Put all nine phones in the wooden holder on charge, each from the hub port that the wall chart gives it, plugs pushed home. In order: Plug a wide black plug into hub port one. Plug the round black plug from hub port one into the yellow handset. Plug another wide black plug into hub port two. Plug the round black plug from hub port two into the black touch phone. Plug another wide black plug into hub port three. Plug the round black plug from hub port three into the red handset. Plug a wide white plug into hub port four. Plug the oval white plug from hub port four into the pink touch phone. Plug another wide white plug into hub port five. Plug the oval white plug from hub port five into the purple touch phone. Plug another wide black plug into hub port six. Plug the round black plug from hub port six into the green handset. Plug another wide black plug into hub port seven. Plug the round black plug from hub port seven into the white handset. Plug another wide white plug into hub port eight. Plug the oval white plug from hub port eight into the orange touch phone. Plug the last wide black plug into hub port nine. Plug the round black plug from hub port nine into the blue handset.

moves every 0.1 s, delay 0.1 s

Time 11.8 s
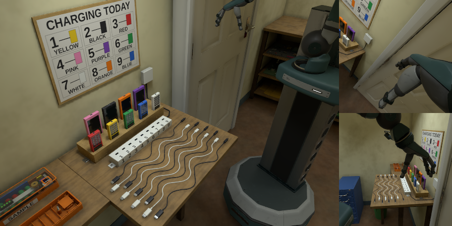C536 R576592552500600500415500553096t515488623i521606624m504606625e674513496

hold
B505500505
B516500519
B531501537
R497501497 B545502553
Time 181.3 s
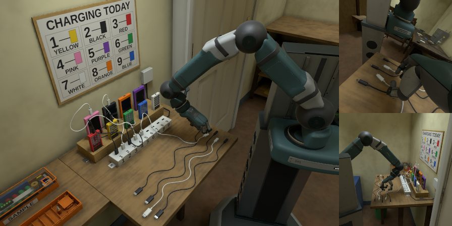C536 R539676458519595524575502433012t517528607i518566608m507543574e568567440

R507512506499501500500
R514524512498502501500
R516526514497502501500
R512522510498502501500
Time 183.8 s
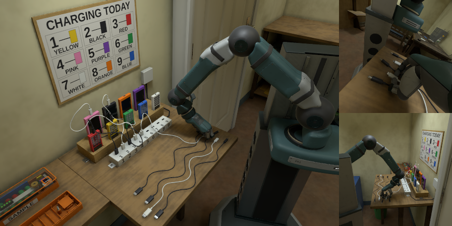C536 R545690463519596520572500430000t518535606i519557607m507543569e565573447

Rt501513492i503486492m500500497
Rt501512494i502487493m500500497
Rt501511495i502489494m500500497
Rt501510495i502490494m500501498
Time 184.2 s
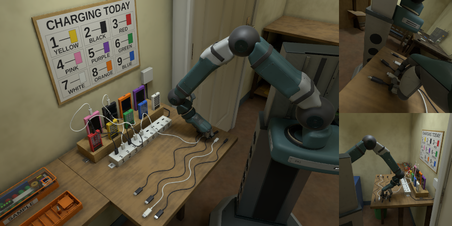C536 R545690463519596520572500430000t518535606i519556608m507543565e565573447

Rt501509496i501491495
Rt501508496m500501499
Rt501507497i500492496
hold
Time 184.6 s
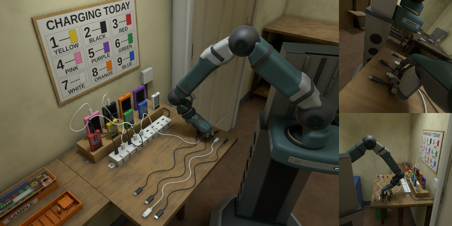C536 R545690463519596520572500430000t518535606i520556608m507544563e565573447

R500498500t500506497i500493496
R500493500
R500485500t500505498i500494497
R500478499t500503499i500496498
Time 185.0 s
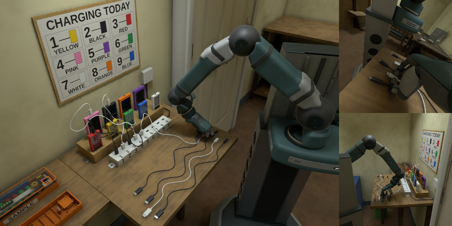C536 R545689463519596520572500430000t518535606i519556608m507545563e566572447

R497473495503500503500t500502499m500500502
R492470486509501509500m500500503
R487468477514502516500i501497498m500499503
R483468470516503521500m500499503
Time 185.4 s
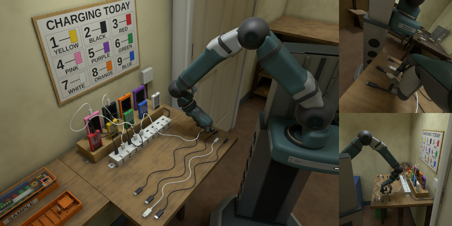C536 R544678461514596525571508430001t517534607i518556608m507545564e572564442

R481469468515505524500t501503498
R481470469512506526500t501504498i501496498
R481471470510507528500t501505498i501495498m500501499
R481471470507508529500i500494497m500501498
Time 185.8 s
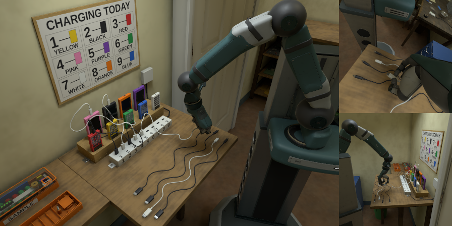C536 R534664448485588545557545432000t518534606i519556608m507544567e589549427

R482472472504508528500t500506497m500500497
R483475474501507526500i501494497m500500497
R485479477499506521500m500501498
R488484481498504516500
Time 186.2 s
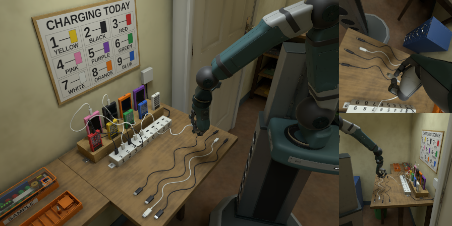C536 R527654438460574554530566431001t518534607i518556608m507544565e608541421

R492491487499502510500t501505498i501495497
R497497493t500503499i500497498m500500501
R499499497m500499502
R500500499500500500500m500499503
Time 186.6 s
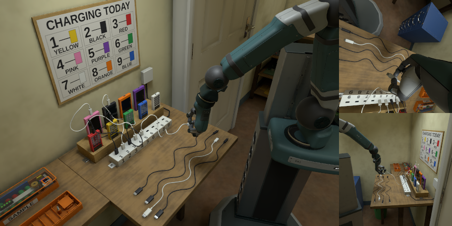C536 R522648431449566555512569429001t518534607i519556608m507545563e614540419

Rm500499503
B497500500
B489500500
B477500500
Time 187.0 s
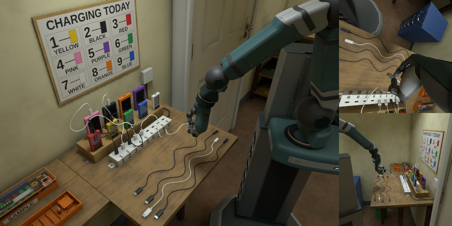C536 R522648431449566555512569429001t517534607i518556608m507544567e614540420

B464500500
B453500500
B445500500
B438500500
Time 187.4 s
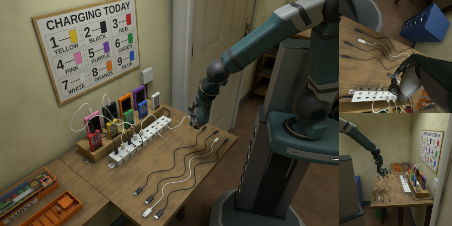C536 R525648445449566555512569429001t517534607i518556608m507544567e617540433

B434500499
B433500499
B435500500
B439500500
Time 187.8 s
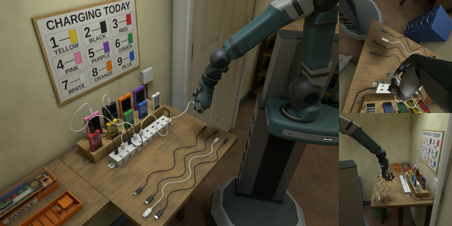C536 R531648471449566555512569429001t517534607i518556608m507544567e623540459

B445500500
B454500500
B465500500
B477500500
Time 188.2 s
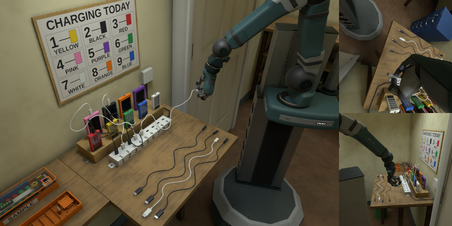C536 R537648494449566555512569428001t517534607i518556608m507544567e628540482

B489500500
hold
hold
hold
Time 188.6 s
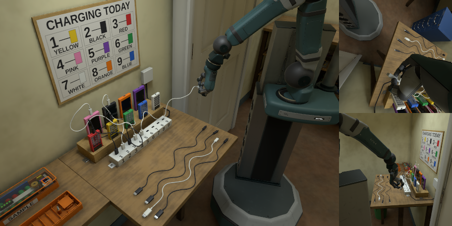C536 R538648500449566555512569429001t517534607i518556608m507544567e630540488

hold
hold
hold
hold
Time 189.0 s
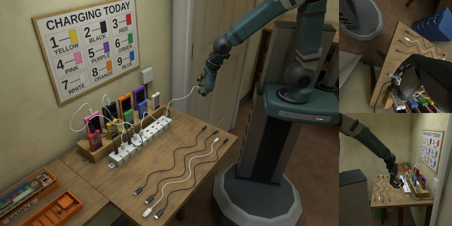C536 R538648500449566555512569429001t517534607i518556608m507544567e630540488

hold
hold
R485497500499504507500
R469493500497508514500
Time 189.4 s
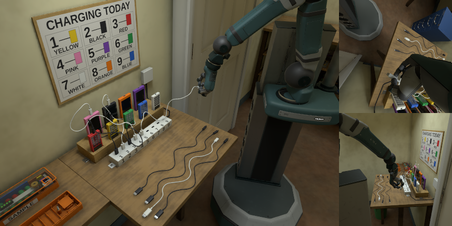C536 R538647500449566555511569428001t517534607i518556608m507544567e630540488

R456491500495511520500
R449489500493513524500m500500501
R446488500492513526500t501504498i501496498m499500500
R445488500491512526500m500500499
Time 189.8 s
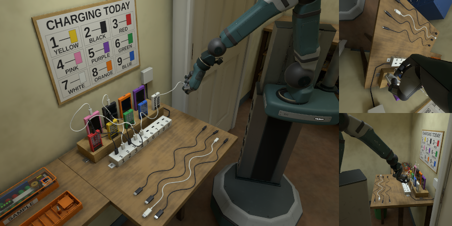C536 R518643500441554560479561424001t517534607i518556608m507544567e624541488

R445488500490511526500t501505498m500501498
R445488499489510526500i501495497m500500497
R445488499488509527500m500501497
R445488500487508527500
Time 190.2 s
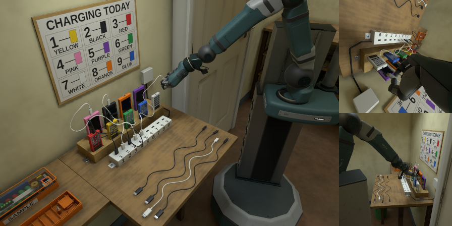C536 R495638501433541562449536422001t518535607i519556608m506544565e612545489

R448490500487506525500
R453493501489504522500
R463498503492503516500
R473504505496502510500
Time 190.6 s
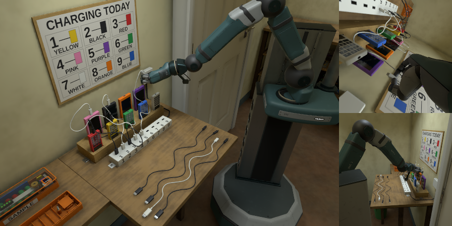C536 R476634502428530562436506423001t518534607i519556608m506545563e596553489

R483507505498501505500
R489508504
R495505503500500501500t500504498i500496498
Rt500503499i500497499m500499502
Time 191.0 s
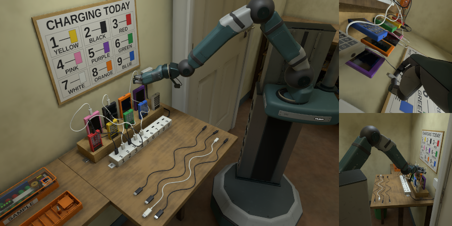C536 R467636505427526563434497425001t518534607i519556608m506545563e588559490

Rm500499503
Rm500499503
Rm500500503
R500501499t501504498i501496497
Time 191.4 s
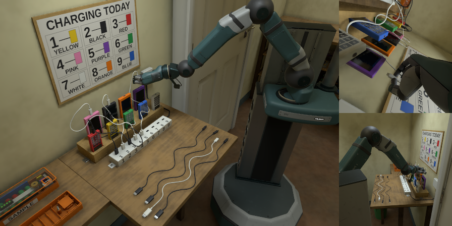C536 R467637505427526563434497425001t517534607i518556609m506544566e588560491

R501505497502499502500t501507497i501493496m500500501
R502509494504498504500t501510495i502490494m500500499
R501511495m500500497
R501509498502499501500t501511495
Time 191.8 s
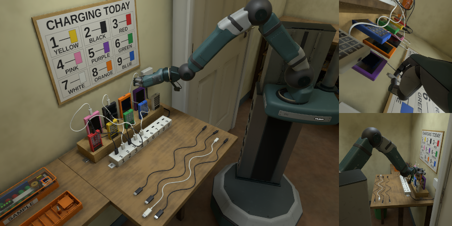C536 R467639503425521563435498424000t518534607i518556608m507544567e586561490

R500505500m500500497
Rm500501498
R500500500
hold
hold
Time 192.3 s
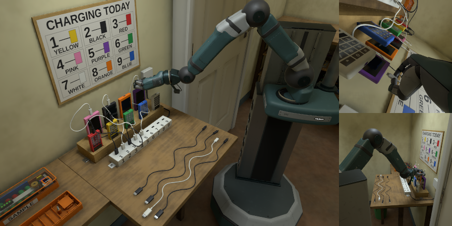C536 R467641503425520563436498424001t518535607i518556609m507545563e585562490

hold
R501502500499500501500
R501505500
R500506501
R500505501
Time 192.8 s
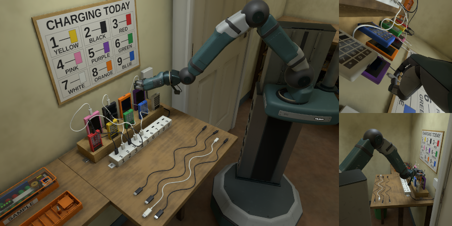C536 R468642503425520563435497424001t518535607i518556609m507545563e584563490

R500504500
R501505500t501511494i502489493
R500506500500500500500t502513493i503487492
R500507500t502515491i503485490
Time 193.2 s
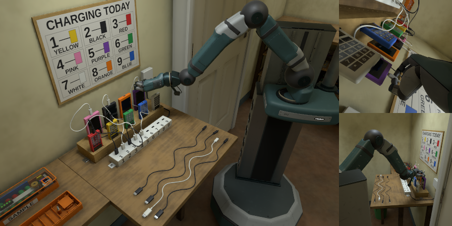C536 R468643503425520563435497424000t517535607i518556609m507545563e583563490

R500509500t503517490i504484489
R500509501t504519488i504482487
R500509501t505520487i505480485
R500508502
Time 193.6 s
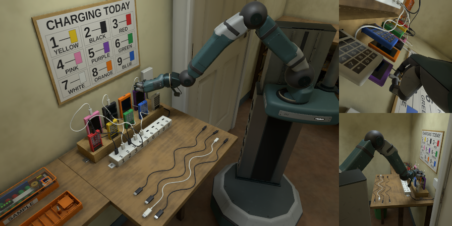C536 R468644503425520563435496424000t516536606i518556608m507545563e583564490

Ri504481486
hold
hold
R500503500
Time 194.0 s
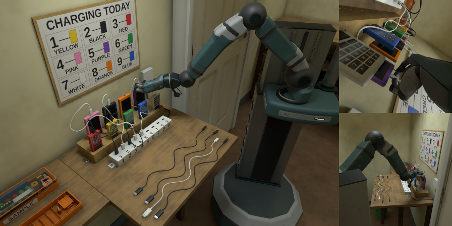C536 R468645504425520563435496424000t516536606i519556608m507545563e582565490

R500502500
R500503501
R501506501
R501508501500500500500
R501510501
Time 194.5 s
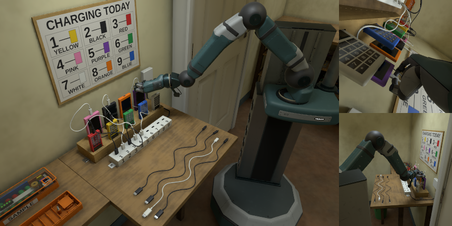C536 R468645504425520563435496424000t516536606i519556608m507545563e582565491

hold
R501510502
hold
hold
hold
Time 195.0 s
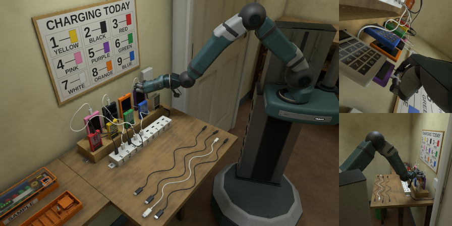C536 R468645504425519563435496424000t515536606i519556608m507545563e582565491

R501506501t503510495i502489494
R501503501t501500500i500499500
R501502501t500498500i500502500
Rt500495500i499504499
Rt500492500i499508499m500499503
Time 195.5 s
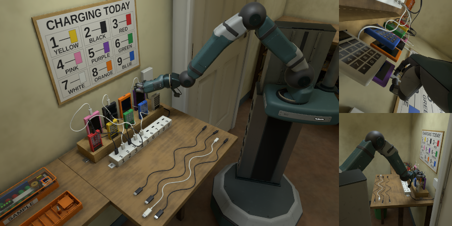C536 R468646504425520563435496424001t515535606i519558609m507545563e582565491

Rt501494501i498508499m500499506
Rt502497500i498506499
Rt502500500i499501500m500500506
Ri500499500m500500506
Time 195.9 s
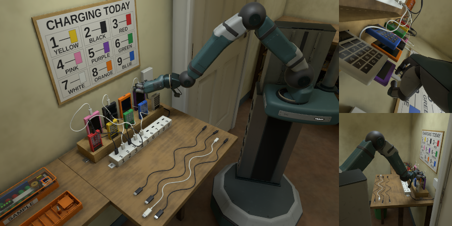C536 R468646504425520563435497424011t516529607i517566608m507544568e582565491

hold
Rt500499500i500501500
R507495494500499500500t500495500i500504500
R519488485500498500500
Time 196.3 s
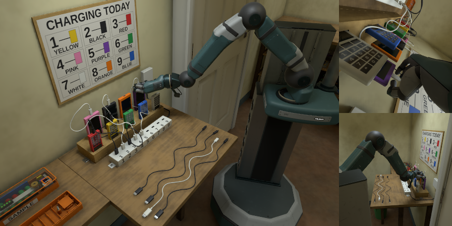C536 R468646504425520563435497424011t517529606i517566608m507544574e582565491

R525487476493497498500
R523494472483499496500t500499500
R516504472475500493500
R511511474472502492500
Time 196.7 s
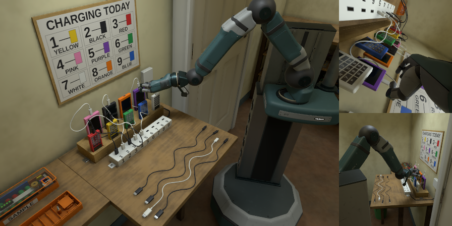C536 R476642495424529558437490423017t517525606i517569608m507544574e590558488

R508513475471503492500
R507515475471504491500
R506515476472505490500
R506515476472506490500
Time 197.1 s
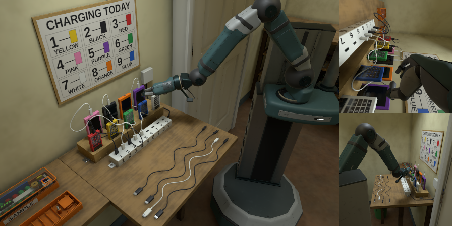C536 R480648486430555546432470433017t517525606i517569608m507544574e592556485

R506514477474507491500
R506513479477507492500
R504511482481506493500
R503508486486504494500
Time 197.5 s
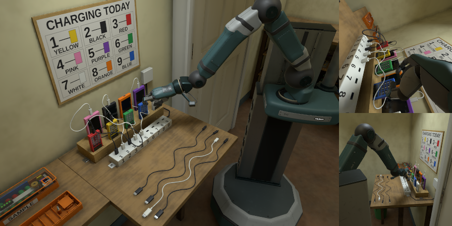C536 R484656474444580523421457457017t517525606i517569608m507544574e591557483

R502505492492503496500
R501502497496501499500
hold
R500500499500500500500
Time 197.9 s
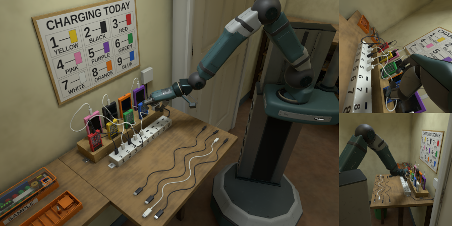C536 R485658470450585513417456467017t517525606i517569608m507544574e591557482

hold
hold
B504500500
B515500500
B530500500
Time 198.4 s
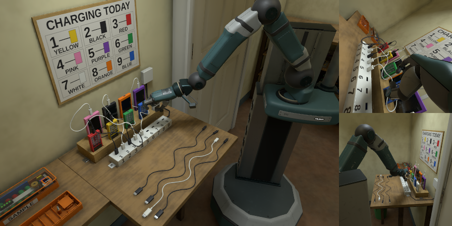C536 R485658470450585513417456467017t517525606i517569608m507544574e591557482

R500501498 B544500500
B554500500
B559500499
B560500499
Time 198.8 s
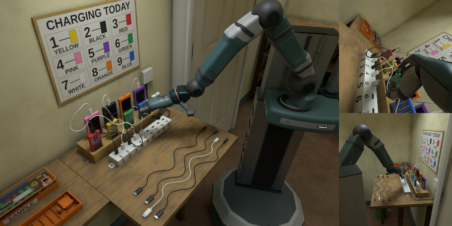C536 R481658454450585513417456467017t517525606i517569608m507544574e587557466

B555500500
B547500500
B535500500
B521500500
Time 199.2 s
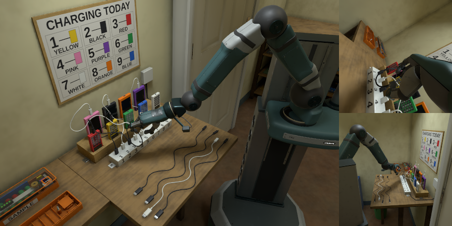C536 R476658431450585514417456467017t517525606i517569608m507544574e582557443

hold
hold
hold
hold
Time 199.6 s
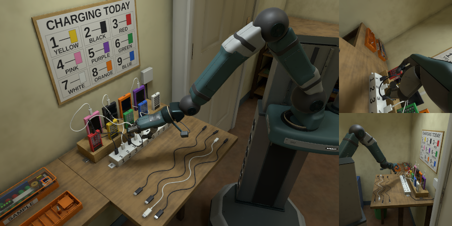C536 R474658426450585513417456467017t517525606i517569608m507544574e580557438

hold
hold
R502503495493503497500
R505506489485506494500
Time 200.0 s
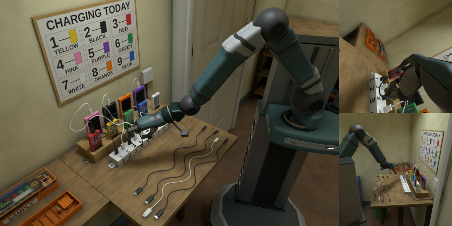C536 R475658426450585513417456467017t517525606i517569608m507544574e580557438

R507509485479509491500
R508511483475512489500
R508512481474513489500
R508512480475514489500
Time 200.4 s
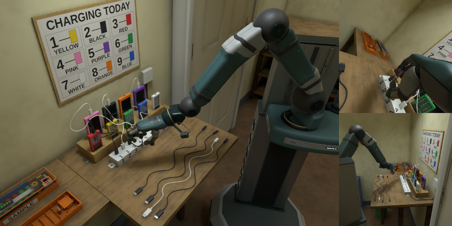C536 R477661421459591498410459485017t517525606i517569608m507544574e580558437

R509512480475514488500
R509513481476515488500
R509514481478515488500
R508514481480514489500
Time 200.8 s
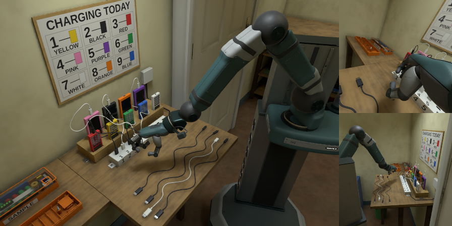C536 R482667411472590467405478521017t517525606i517569608m507544574e579559434

R504515482486510492500
R501517484491505495500
R498517487
R498513490
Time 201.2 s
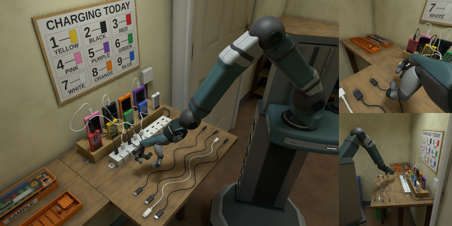C536 R484674403477584452408496538017t517525606i517569608m507544574e576562431

R499507495500499500500
hold
hold
hold
